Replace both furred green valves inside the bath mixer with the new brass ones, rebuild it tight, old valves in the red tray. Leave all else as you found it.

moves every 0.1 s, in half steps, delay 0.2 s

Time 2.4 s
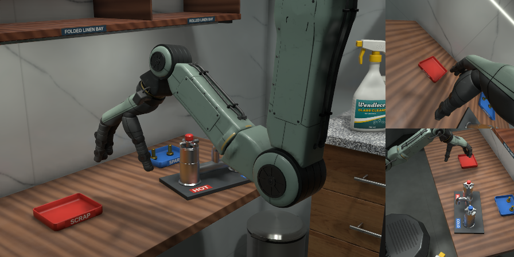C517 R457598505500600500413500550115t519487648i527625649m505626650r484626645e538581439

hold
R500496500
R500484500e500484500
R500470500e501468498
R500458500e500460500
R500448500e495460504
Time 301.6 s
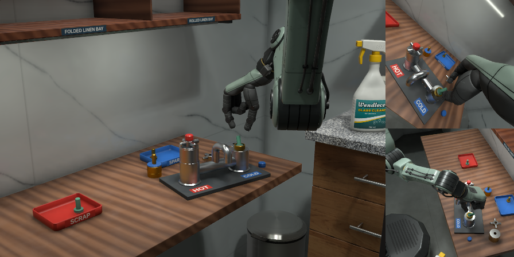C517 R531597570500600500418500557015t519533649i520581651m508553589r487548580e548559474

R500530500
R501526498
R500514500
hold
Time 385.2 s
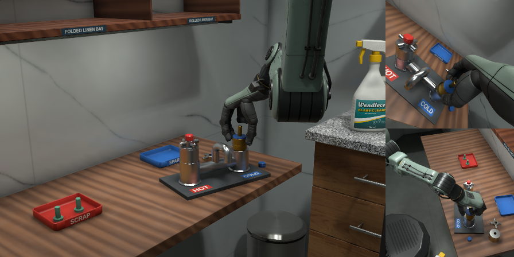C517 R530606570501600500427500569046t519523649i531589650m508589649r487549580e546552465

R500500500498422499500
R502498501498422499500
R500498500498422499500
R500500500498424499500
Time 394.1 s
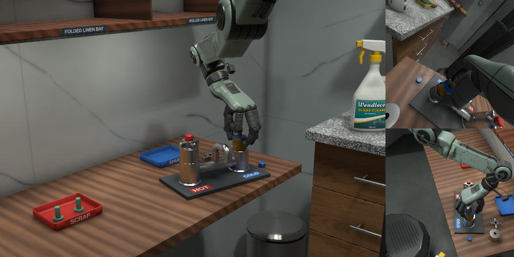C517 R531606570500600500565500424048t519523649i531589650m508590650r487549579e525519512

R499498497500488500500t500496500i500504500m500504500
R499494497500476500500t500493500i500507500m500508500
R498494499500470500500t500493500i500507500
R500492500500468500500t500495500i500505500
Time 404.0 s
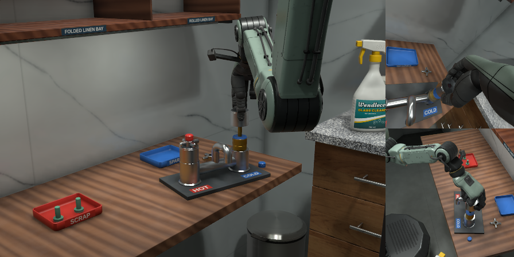C517 R531588570500600500507500600044t519525649i531588650m509586650r487551567e541555457

R501540498
R501534498
R500526500
R500522500
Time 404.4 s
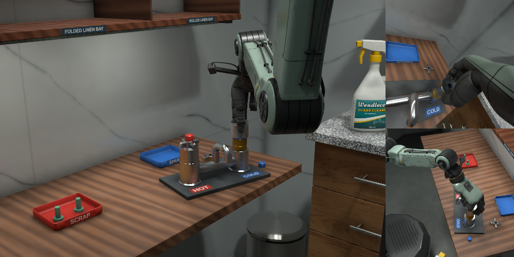C517 R531597570500600500507500600044t519525649i531588650m509586650r487551567e541555456

R500522500
R500522500
R500520500
hold
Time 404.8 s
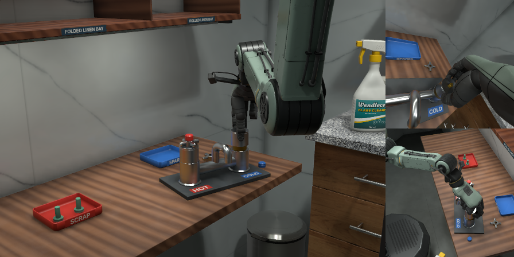C517 R531602570500600500507500600044t519525649i531588650m508586650r487551567e541555455

hold
hold
R500502500t501512498i499494499m499494498
Rt500504500i500498500m500498500
Rt500499500i500501500m500501500
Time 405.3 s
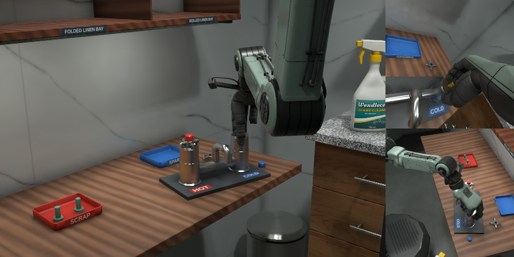C517 R531605570500600500507500600044t519524649i531588650m508586650r487551567e541555454

R500500500500498500500
Ri500501500m500501500
R500498500t500499500i500501500m500501500
R500484500t500497500i500503500m500503500
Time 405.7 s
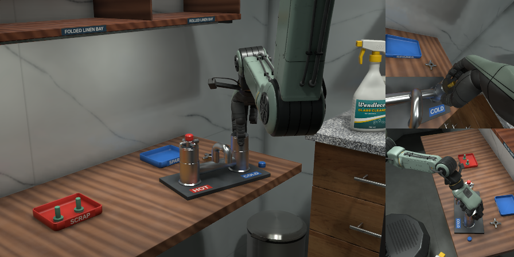C517 R531605570500600500506500600047t519522649i531589650m508587650r487551567e541555454

R500468500t500493500i500506500m500508500r500499504
R500454500t500495500r500498506
R500446500500502500500r500499506
R499452502r500499507
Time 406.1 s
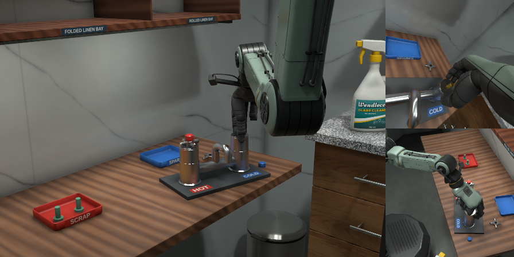C517 R531602570500600500506500600053t519519649i531593650m508591650r487551568e541555454

R499464502r500499506
R500482500r500499505
Rt500501500
hold
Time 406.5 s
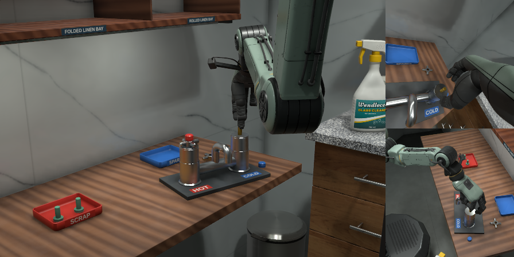C517 R531591570500600500507500600060t519516649i531596650m508596650r487549577e541555456

Rr500500501
Rm500499499
Rt500497501i498504501m499494497
Rt500488501i495514501m498475485
Rt500478500i493523500m499461463
Rt501475498i493523497m500466453
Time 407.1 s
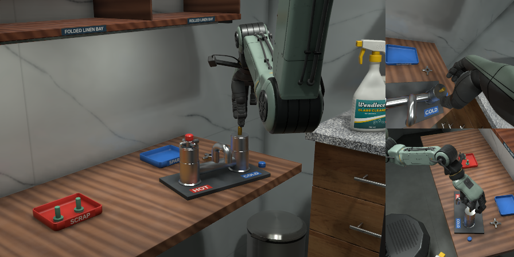C517 R531591570500600500507500600060t519516649i530597651m508594649r487549580e541555457

Rt500481498i493515497m502483462
Rm501498480
Rm501499490
Rt500499500m500500494
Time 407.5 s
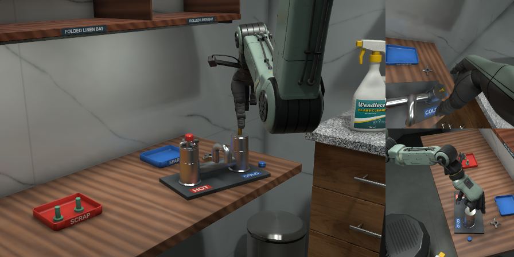C517 R531591570500600500507500600078t520490648i522622650m507553601r487549580e541555457

Rm500499496
hold
hold
R497500501i500498501
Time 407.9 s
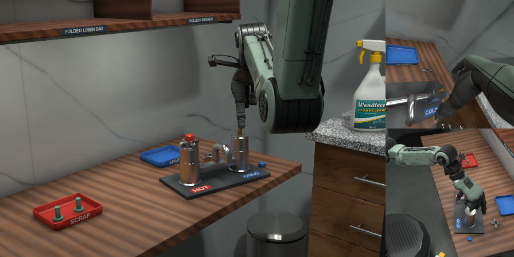C517 R531591570500600500507500600083t519487647i519625648m508553590r487549580e541555457

R490500512500504500500t500504501i500489502
R481502528500506500500t500507501i500486502
R469512547500506500500t500510501i500486501
R460526558500508500500t500510500i500489500
R460544558500510500500t500510500i500490500
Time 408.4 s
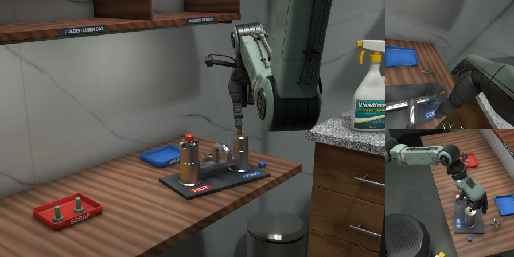C517 R529591573500600500509500600074t519491648i520615650m508552590r487549580e540554460

R462558554500510500500t500510500i500490500
R464566551502508501500t500511500i500489500
R466566549503508499500t500511500i500489500
R468564546503508499500t500511500i500489500
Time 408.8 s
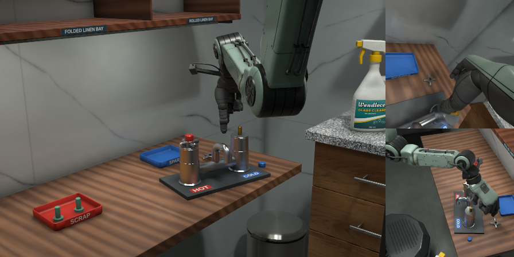C517 R520601585500600499516501599054t519504649i520601650m508552590r487549580e536550471

R470558542503506499500t500511500i500495500
R476544532502504501500t500511500i500494500
R484530521502504501500t500510500
R493516510t500501500i500494499
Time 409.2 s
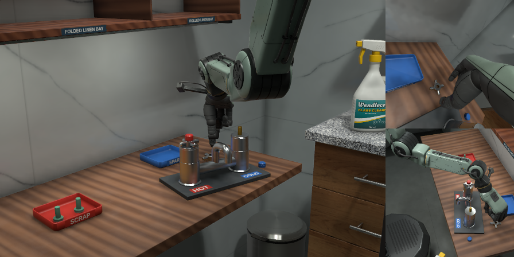C517 R513615596500600499521501598034t519517649i520589650m508552589r487549580e531544483

Rt500499500i500498500
Rt500501500
Ri500498500
Rt500501500i499500500
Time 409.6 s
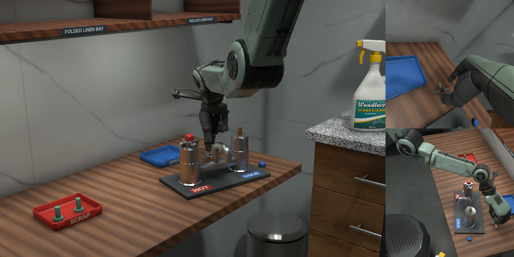C517 R511619599500600500523500597026t519523649i520584650m508552589r487549580e529541488

Rt500501500i500500499
Rt500502500i500501500
hold
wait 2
R500512500500502500500
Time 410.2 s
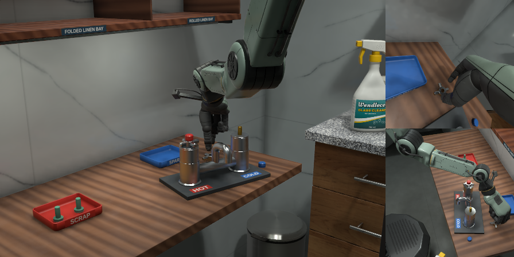C517 R511619599500600500523500597023t519527649i520585650m508552589r487549580e529541487

R503526499500504500500
R503532499500504500500
R501530498
R501526498500502500500
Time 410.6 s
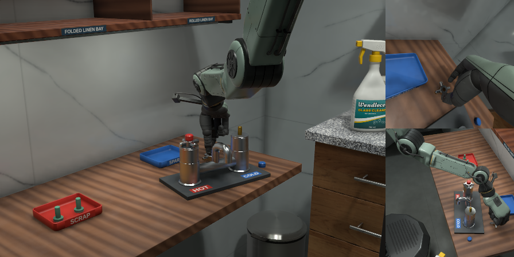C517 R511623599500600500525500597023t520527649i520585650m508552589r487549580e529541488

R501524498
R500514500
hold
hold
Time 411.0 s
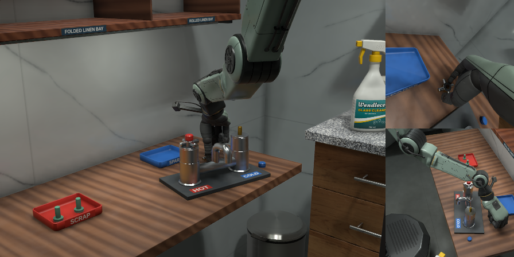C517 R512629598500600499526501597023t519527649i520585650m508552589r487549580e528539491

hold
Rt500504500i500496500
Rt500505500i500495500
Rt500505500i500495500
Rt500505500i501494500
Rt500505500i501495500
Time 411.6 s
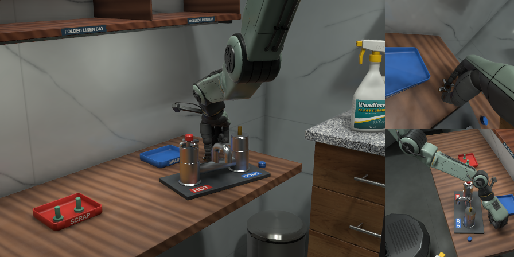C517 R512629599500600500526500597018t520530649i520582650m508552589r487549580e528539491

Rt500505500i501494500
Rt500502499i500497499
Rt501508498i501491498m500500498r500500498
Rt501513496i502486496m500500496r500500496
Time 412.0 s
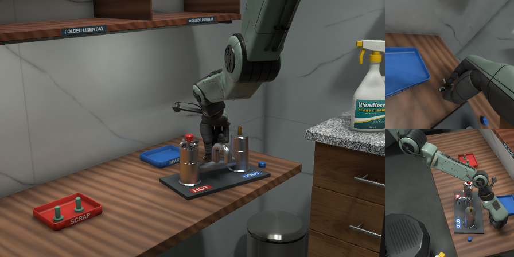C517 R512628599500600500526500597012t520534649i521577651m508552589r487549580e528539491

Rt501515496i502485496
Rt501517495i502485495m500500496r500500496
Rt501516496m500500496r500500497
Rm500500496r500500497
Rm500500496r500501497
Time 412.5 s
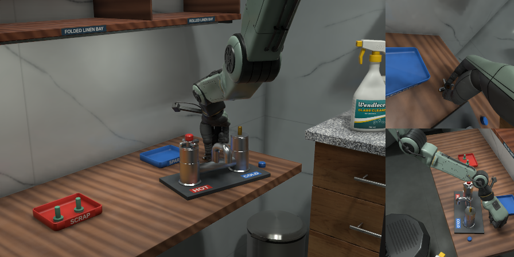C517 R512629599500600500526500597010t520535648i521576650m508553585r487549575e528539491

hold
Rm500500496r500501497
hold
R500498500t502516496m500501497r500501497
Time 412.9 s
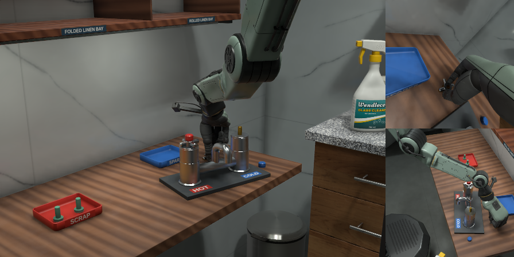C517 R512629599500600500526500597010t519535649i521575650m508553580r487550572e528539491

hold
hold
R501478498m500501499r500501499
R503458495
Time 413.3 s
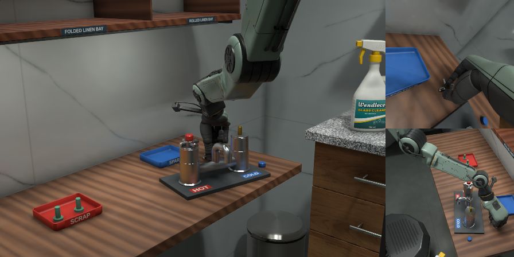C517 R512628599500600500526500597010t519535649i521576650m508554577r487551568e528539491

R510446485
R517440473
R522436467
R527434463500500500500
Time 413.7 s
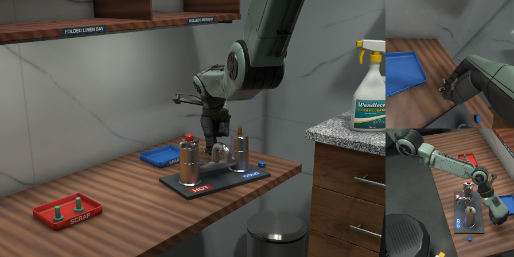C517 R512621597500600500526500597011t519535649i521575650m508555576r487552567e530542486

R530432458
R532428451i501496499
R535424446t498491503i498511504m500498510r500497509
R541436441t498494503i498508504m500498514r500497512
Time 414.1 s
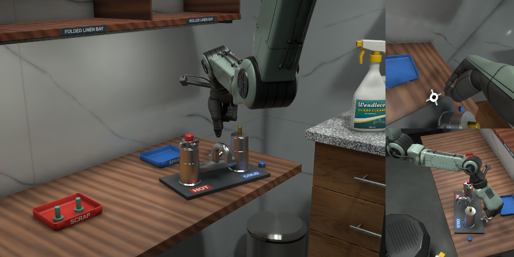C517 R518606589500600501526499597000t521548646i523564646m508555576r487552567e534549474

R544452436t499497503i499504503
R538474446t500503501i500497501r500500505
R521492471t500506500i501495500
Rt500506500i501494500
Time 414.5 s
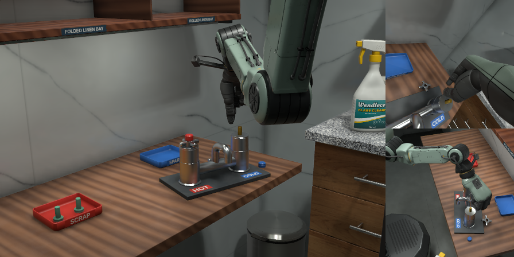C517 R527592576500600501526499597001t519542649i521571650m508552588r487548578e538553462

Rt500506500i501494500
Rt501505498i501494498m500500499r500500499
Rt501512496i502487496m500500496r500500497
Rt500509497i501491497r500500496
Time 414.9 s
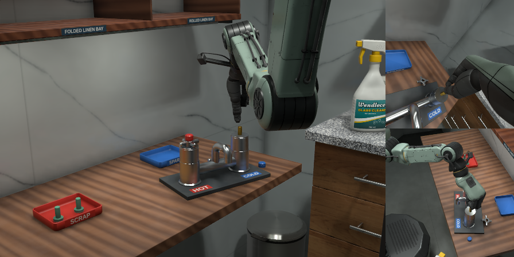C517 R529591572500600500526500597000t519548649i522565651m508552590r487549580e539554459

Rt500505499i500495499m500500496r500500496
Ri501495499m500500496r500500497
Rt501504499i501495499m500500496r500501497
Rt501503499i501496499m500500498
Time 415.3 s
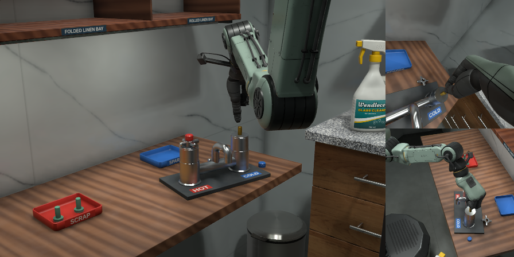C517 R529591572500600500526500597000t519549649i522564651m508553586r487549576e539554459

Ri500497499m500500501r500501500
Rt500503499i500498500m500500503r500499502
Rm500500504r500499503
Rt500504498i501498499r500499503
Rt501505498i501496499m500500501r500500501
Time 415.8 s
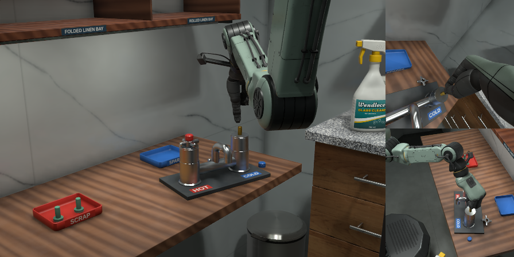C517 R529591572500600500526500597000t519548649i522563651m508553584r487549574e539554459

R493502507t500501499i500499500
R481506518500498500500t500490501i498510501m500500502r500500502
R470520531500494500500t500480500i497523501m500500503r500500503
R463542538500494500500t500480500i497521499m500500503r500500503
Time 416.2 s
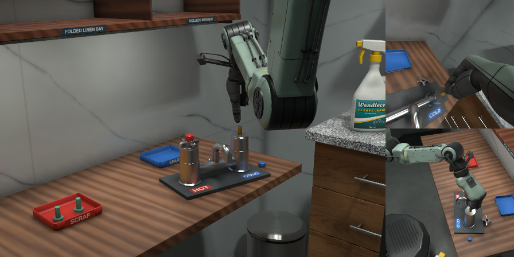C517 R529591573500600500526500597000t519548648i523564651m508553586r487549576e539554460

R462560540500494500500i499513498
R464568541
R468570534503496499500
R473568527503496499500
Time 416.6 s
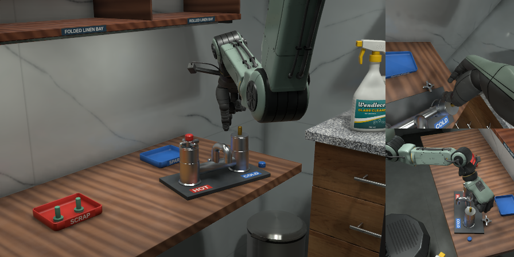C517 R521600581500600499522501598021t519528649i520584651m508553589r487549579e536552467

R481556518502496501500
R490540508
R496524502
Rt501501500
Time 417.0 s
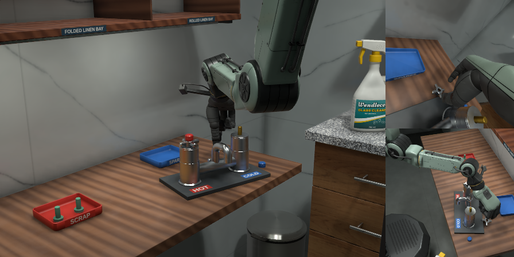C517 R515614587500600499519501598023t519527648i520585651m508553589r487549580e534549473

hold
hold
hold
hold
hold
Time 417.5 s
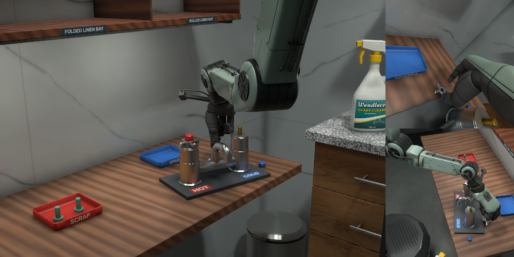C517 R515617587500600500519500598022t520527648i520585651m508553589r487549580e533549474

R502514501
R502526501
R500532500
R500532500
R501524503
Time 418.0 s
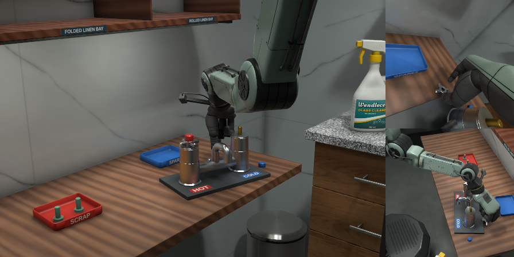C517 R515620587500600500519500598022t520527648i520585651m508553589r487549580e533549474

R502514508
R502506511
R502502511
R502502511
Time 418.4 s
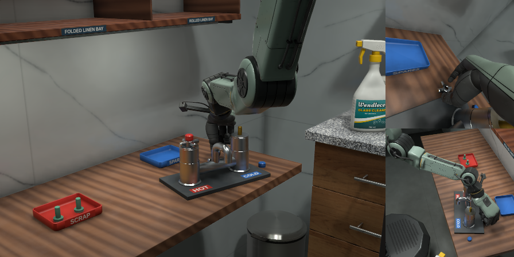C517 R515625588500600500519500598022t520528648i520585651m508553589r487549580e533548476

R501502513
R502504511t500501500
R502508511
R502508511
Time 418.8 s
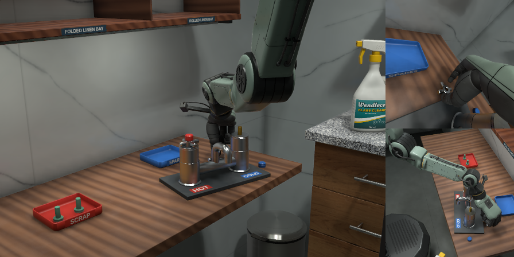C517 R516626591500600500519500598023t520527649i520585651m508553589r487549580e533546479

R502504511
R502502511
R502500511
R502500511
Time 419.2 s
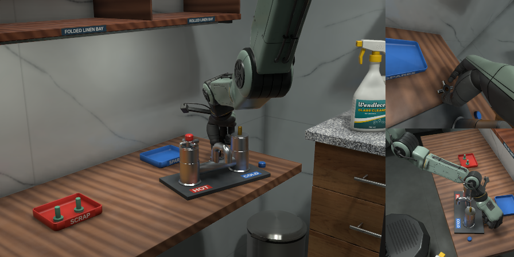C517 R516628593500600500519500598022t520528649i520585651m508553589r487549580e532545483

R502500508
R501498498
R498496492
hold
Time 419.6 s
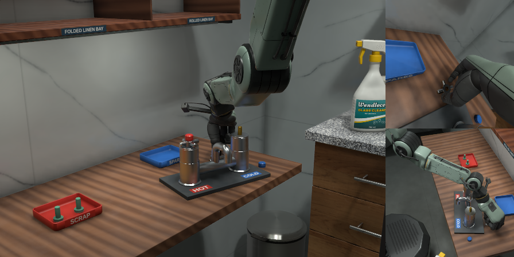C517 R516628596500600500519500598022t520528649i520585651m508553589r487549580e532543485

R499498497
hold
hold
hold
